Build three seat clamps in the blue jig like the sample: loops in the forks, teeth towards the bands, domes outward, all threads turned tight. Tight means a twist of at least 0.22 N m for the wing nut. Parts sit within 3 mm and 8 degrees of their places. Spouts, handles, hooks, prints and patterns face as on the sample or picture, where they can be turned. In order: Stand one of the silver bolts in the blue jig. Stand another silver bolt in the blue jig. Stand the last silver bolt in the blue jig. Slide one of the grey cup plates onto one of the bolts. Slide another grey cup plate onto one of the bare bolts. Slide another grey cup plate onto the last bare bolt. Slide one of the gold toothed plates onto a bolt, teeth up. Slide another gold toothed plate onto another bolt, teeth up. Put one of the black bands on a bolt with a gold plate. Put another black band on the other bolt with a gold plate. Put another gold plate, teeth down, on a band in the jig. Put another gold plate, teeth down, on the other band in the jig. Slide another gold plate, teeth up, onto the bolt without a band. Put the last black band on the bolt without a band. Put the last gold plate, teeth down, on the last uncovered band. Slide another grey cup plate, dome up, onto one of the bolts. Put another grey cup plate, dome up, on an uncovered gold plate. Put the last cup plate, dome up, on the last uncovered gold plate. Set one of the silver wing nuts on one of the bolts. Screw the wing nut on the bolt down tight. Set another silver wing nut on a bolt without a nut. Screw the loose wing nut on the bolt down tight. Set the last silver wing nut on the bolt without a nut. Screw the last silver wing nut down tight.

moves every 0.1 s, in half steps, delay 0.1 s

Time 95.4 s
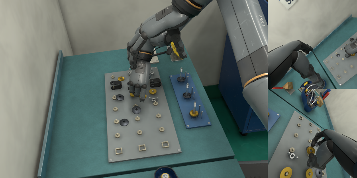C542 R495671435488599501479499402012t517526608i526565609m506545565r487542558e571602513 L505594386500600500600500498096t517513622i529394623m506393625r482393621e554584305

R606476519499482487500e542462552
R604476520499484487500
R599478518499486487500
R577482513499490491500
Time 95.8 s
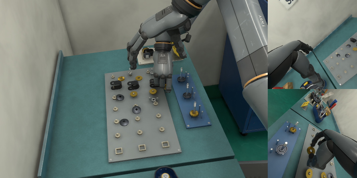C542 R515666438495600500489499401012t517526608i526565609m506545565r487542558e578596521 L505594386500600500600500498096t517513622i529394623m506393625r482393621e555584305

R553488509500494496500
R527494505
hold
hold
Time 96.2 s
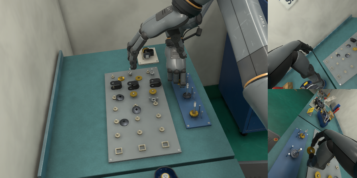C542 R525664440498600499492499400012t517526608i526565609m506545565r487542558e585591526 L506594386500600500600500499096t517513622i529394623m506393625r482393621e554584305

R499500498501500497500
hold
hold
R517504504501500494500
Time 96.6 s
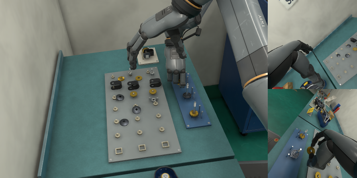C542 R524664440499600500492500400012t517526608i526565609m506545565r487542558e584591526 L505594386500600500600500499096t517513622i529394623m506393625r482393621e555584305

R533506508501500490500
R538510507503500489500
R530512507503500489500
R518512503
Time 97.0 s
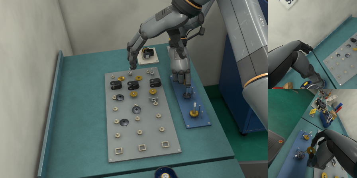C542 R531666441506600501492501400012t517526608i526565609m506545565r487542558e586591527 L506594386500600500600500499096t517513622i529394623m506393625r482393621e555584305

R504508500501500497500
R499506498
R499504498
R499504498
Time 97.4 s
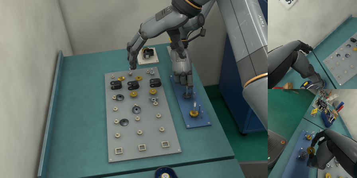C542 R532668441508600501493502400012t517526608i526565609m506545565r487542558e586591526 L505594386500600500600500499096t517513622i529394623m506393625r482393621e554584305

R499504498
R500504500
R500504500
hold
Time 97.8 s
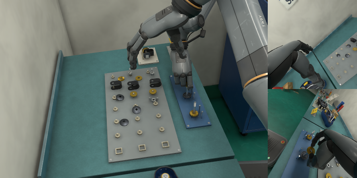C542 R532669441508600501492502400012t517526608i526565609m506545565r487542558e586592526 L505594386500600500600500499096t517513622i529394623m506393625r482393621e554584305

hold
hold
R498508501501500497500
R497516499500500493500
R496520498502500492500
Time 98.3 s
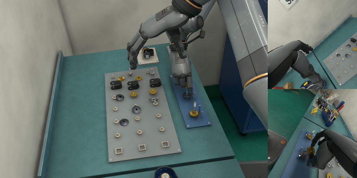C542 R532670441509600501492502400012t517526608i526565609m506545565r487542558e585593526 L506594386500600500600500499096t517513622i529394623m506393625r482393621e554584305

R497520499501500494500
R500524500500500500500
R503528501499500503500
R503528501500500504500
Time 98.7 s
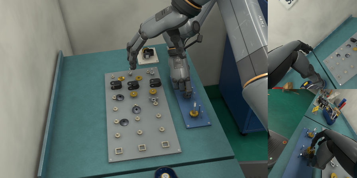C542 R532676441512599502493503400012t517526608i526565609m506545565r487542558e584596523 L505594386500600500600500499096t517513622i529394623m506393625r482393621e554584305

R503526501499500506500
R503522501499500506500
R503518501500500504500
R502512499
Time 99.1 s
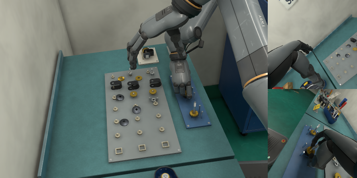C542 R532681441508600502493502400012t517526608i526565609m506545565r487542558e585598523 L505594386500600500600500499096t517513622i529394623m506393625r482393621e554584305

R500508500
Rt500502499i500496499
Rt500501499i500497499m500500501r500500501
Rm500499502r500499502
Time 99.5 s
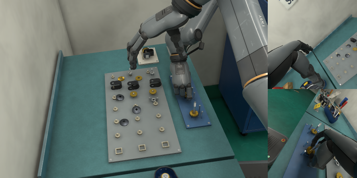C542 R532682441508600502493502400012t517526608i526565610m506545566r487542558e585599523 L505594386500600500600500499096t517513622i529394623m506393625r482393621e554584305

Rm500499502
Rm500500501r500500501
R500500500i500499500m500501499r500501499
Rt500499500i500501500
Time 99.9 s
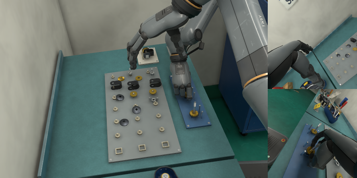C542 R532682441508600502493502400012t517526608i526565610m506544567r487542560e585599523 L505594386500600500600500499096t517513622i529394623m506393625r482393621e554584305

Rt500498500i500502500
Rt500497500i500503500
Rt500495500i501506500m500499502r500499502
Rt500495500i501507499m500499505r500499504
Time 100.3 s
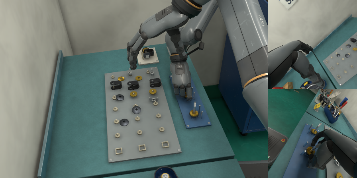C542 R532682441508600502493502400017t517522608i526568610m506544567r487542560e585599523 L505594386500600500600500499096t517513622i529394623m506393625r482393621e555584305

Rt500497500m500500506r500499505
Rm500500505r500499505
Rm500500503
Rm500500502
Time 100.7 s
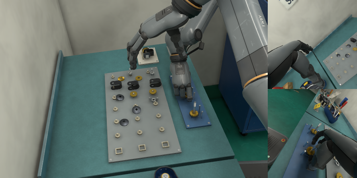C542 R532682441508600502493502400023t517520608i526574609m506544574r487540566e585599523 L505594386500600500600500499096t517513622i529394623m506393625r482393621e555584305

Rr500500501
R500498500i500499500m500500501
R500484500
R496466500
R469458500498500501500
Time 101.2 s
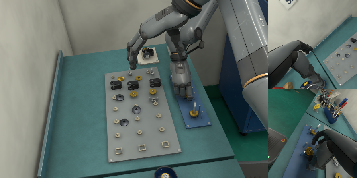C542 R532678441508600502492502400022t517519608i526573609m506544575r487540567e585597523 L505594386500600500600500499096t517513622i529394623m506393625r482393621e554584305

R444462505499500503500
R424474522499502503500
R417486545499504506500
R417494556498506508500
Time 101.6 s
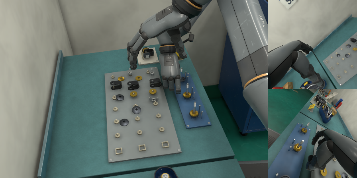C542 R517672446505600501491501400022t517519608i526573609m506544575r487540567e580596522 L505594386500600500600500499096t517513622i529394623m506393625r482393621e555584305

R421496562498506508500
R424496559497504507500
R430496554497504507500
R446500541
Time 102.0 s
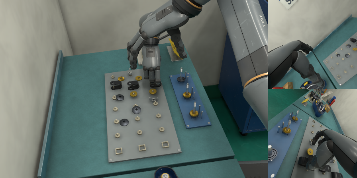C542 R501671458500600498487498401022t517519608i526573609m506544575r487540567e577596520 L506594386500600500600500499096t517513622i529394623m506393625r482393621e555584305

R462498526e483496492
R482498513501500502500
hold
R501500502
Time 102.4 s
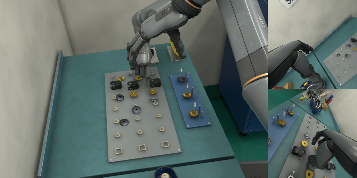C542 R495671462499600498487498401022t517519608i526573609m506544575r487540567e574596519 L505594386500600500600500499096t517513622i529394623m506393625r482393621e554584305

hold
R503502501t500503500i500497500
R514508500t500502500i500498500
R529514501t500504499i500497499m500500497r500500497
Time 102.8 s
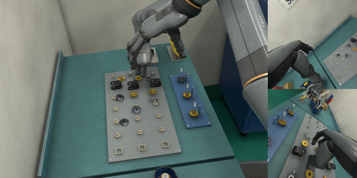C542 R497672462499600498487498401020t517521608i526571609m506544575r487540567e575596519 L505594386500600500600500499096t517513622i529394623m506393625r482393621e554584305

R539522502t500499500i500499500m500500501r500500501
R537528503500502500500t500501500i500498500m500500499r500500499
R522528501i500500501m500500501r500500501
R507524500i500499500
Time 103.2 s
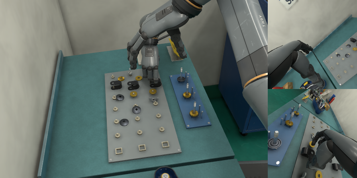C542 R503677462499600498486498401017t517523607i526569609m506544574r487540566e579597521 L506594386500600500600500498096t517513622i529394623m506393625r482393621e554584305

R502516499i500501500m500500501r500500501
hold
R500500500
hold
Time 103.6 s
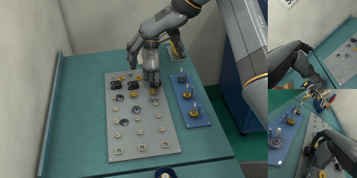C542 R503679462499600498486498401017t517523607i526570609m506544575r487540567e579598521 L505594386500600500600500499096t517513622i529394623m506393625r482393621e554584305

Rt500502500i500497500
Rt500505500i500495500
hold
Ri500495500
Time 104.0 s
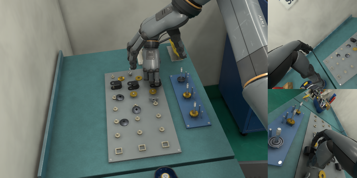C542 R503679462499600498486498401011t517527607i526566609m506544575r487540567e579598520 L505594386500600500600500499096t517513622i529394623m506393625r482393621e554584305

Ri500495500
Rt500501500i500495500
Rt500502500i500495500
Rt500499500i500499500
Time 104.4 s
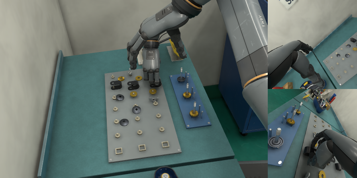C542 R503679462499600498486498401008t517528608i525561609m506544575r487540567e579598520 L505594386500600500600500499096t517513622i529394623m506393625r482393621e554584305

Rt500501499i500498498m500500499
Rt501504498i500496497m500500497r500500497
Rt501505498
Rt500505498i499494497m500500497r500500497
Rm500500497r500500497
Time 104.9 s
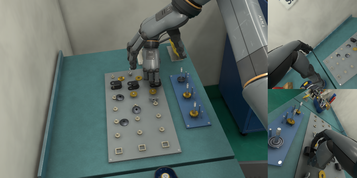C542 R503679462499600499486498401007t518528607i525561609m506544572r487540564e579598521 L505594386500600500600500499096t517513622i529394623m506393625r482393621e554584305

Rm500500497r500500497
Rm500500497r500500497
R500498500t501506498i500492497m500500497r500500497
R500484500t501511496i499488494m500500497r500501498
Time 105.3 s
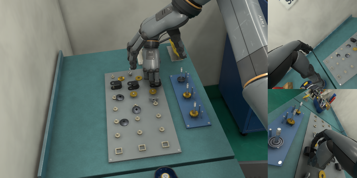C542 R503679462499600499486498401007t517529607i525561609m506544568r487540560e579598521 L505594386500600500600500499096t517513622i529394623m506393625r482393621e554584305

R501470497t502515494i499485492m500500497r500501498
R509462480t502515493
R519462459503498501500t503517492i499484491m500501498r500501498
R531464433
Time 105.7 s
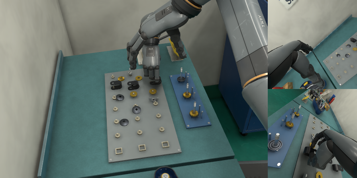C542 R504674461499600499486498401007t517528608i525560609m506544565r487541558e580595522 L505594386500600500600500499096t517513622i529394623m506393625r482393621e554584305

R538468415r500501499e493492500
R541472408503498501500
R541472408
R543472407502498499500
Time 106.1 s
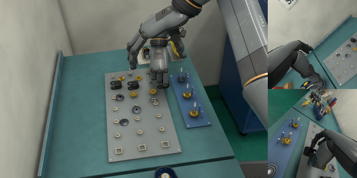C542 R513666442498600501488501401008t517528608i525560610m506545564r486542556e578594522 L505594386500600500600500499096t517513622i529394623m506393625r482393621e554584305

R544472409
R542472412503498501500
R538474417
R529480437
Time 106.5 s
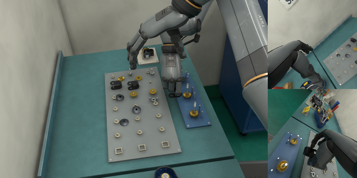C542 R521661425499600503489502401008t517528608i525560610m506545564r486542556e575598518 L505594386500600500600500499096t517513622i529394623m506393625r482393621e554584305

R518486458
R511494479
hold
hold
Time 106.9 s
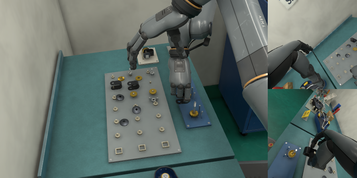C542 R525658415498600503489503401008t517528608i525560610m506545564r486542556e572601514 L505594386500600500600500499096t517513622i529394623m506393625r482393621e554584305

hold
R517500501
R535502504500498500500
R549502507502496499500
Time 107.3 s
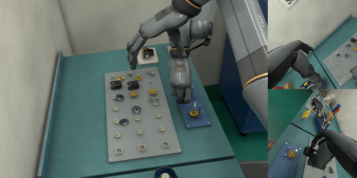C542 R528658415499600503489503401008t517528608i525560610m506545564r486542556e574601515 L505594386500600500600500499096t517513622i529394623m506393625r482393621e554584305

R552502508502494499500
R545506505
R537510503500496500500
R520508502
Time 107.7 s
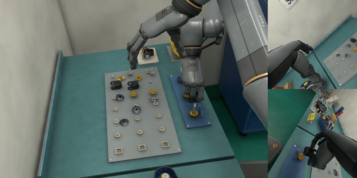C542 R538660416499600503492503400008t517528608i525560610m506545564r486542556e579601518 L506594386500600500600500499096t517513622i529394623m506393625r482393621e554584305

R507506500
R500506500
R497506499
R497504499
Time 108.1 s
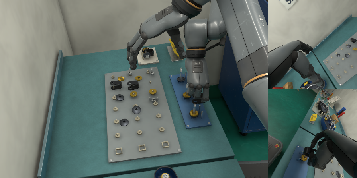C542 R539661416499600503493503400008t517528608i525560610m506545564r486542556e580602518 L505594386500600500600500499096t517513622i529394623m506393625r482393621e554584305

R499504498
R502504499
hold
hold
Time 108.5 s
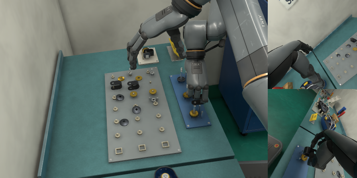C542 R539662416499600503493503400008t517528608i525560610m506545564r486542556e580602518 L505594386500600500600500499096t517513622i529394623m506393625r482393621e554584305

R500500500
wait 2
R500520500
R503536501
R503528501
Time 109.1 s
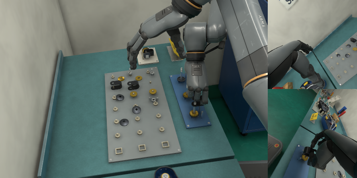C542 R539666416499600503493503400008t517528608i525560610m506545564r486542556e580604517 L505594386500600500600500499096t517513622i529394623m506393625r482393621e554584305

hold
hold
hold
R498502501500500496500
R497506499500500493500
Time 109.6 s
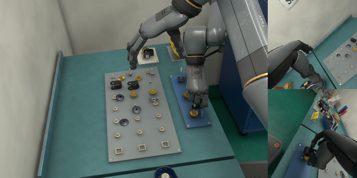C542 R539667416499600503494503400008t517528608i525560610m506545564r486542556e580604517 L505594386500600500600500499096t517513622i529394623m506393625r482393621e554584305

R497508499
R500508500501500497500
hold
hold
